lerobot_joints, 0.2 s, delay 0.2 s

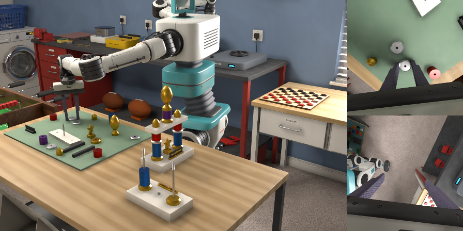R joints 105 6 67 127 65 97 43, 138 -507 1093, 0 0 -100, 0 -100 0, 128. L joints 71 62 -79 96 -100 85 -12, 466 354 881, 0 0 -100, 72 69 0, 38. Torso joints 395. Base. Camera -684 1619 1506, 42 -84 -35, -90 -44 -1
{"right_j1.pos": 105.3, "right_j2.pos": 5.9, "right_j3.pos": 67.4, "right_j4.pos": 126.7, "right_j5.pos": 65.2, "right_j6.pos": 96.9, "right_j7.pos": 42.8, "right_grip.pos": 100, "left_j1.pos": 70.8, "left_j2.pos": 61.6, "left_j3.pos": -78.9, "left_j4.pos": 96.0, "left_j5.pos": -99.6, "left_j6.pos": 85.1, "left_j7.pos": -12.4, "left_grip.pos": 29, "t1.pos": 394.8, "forward.pos": 0.0, "left.pos": 0.0, "turn_left.pos": 0.0}

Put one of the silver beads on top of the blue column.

{"right_j1.pos": 105.3, "right_j2.pos": 5.9, "right_j3.pos": 67.4, "right_j4.pos": 126.8, "right_j5.pos": 65.2, "right_j6.pos": 96.9, "right_j7.pos": 42.7, "right_grip.pos": 100, "left_j1.pos": 73.4, "left_j2.pos": 64.2, "left_j3.pos": -77.1, "left_j4.pos": 98.4, "left_j5.pos": -97.4, "left_j6.pos": 88.9, "left_j7.pos": -12.8, "left_grip.pos": 22, "t1.pos": 394.9, "forward.pos": 0.0, "left.pos": 0.0, "turn_left.pos": 0.0}
